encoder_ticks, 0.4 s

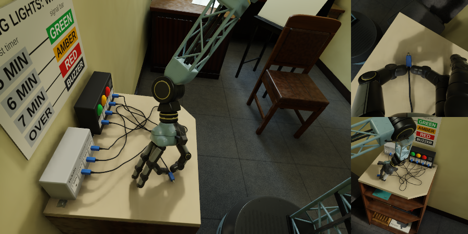R joints 32 72 29 95 -1 39 -53, 652 27 18, -21 54 -82, 82 55 15, 6, tips 0 -17 157, 30 107 171, 0 12 160, -30 107 171. Torso joints 655. Camera 625 364 628, 7 -70 -71, -97 -21 11
2415,2873,2376,3126,2041,2488,1445,6,0,-17,157,30,107,171,0,12,160,-30,107,171,655

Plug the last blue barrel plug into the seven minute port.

2420,2834,2379,3181,2094,2406,1518,0,0,-13,155,30,100,174,0,6,157,-30,99,175,655
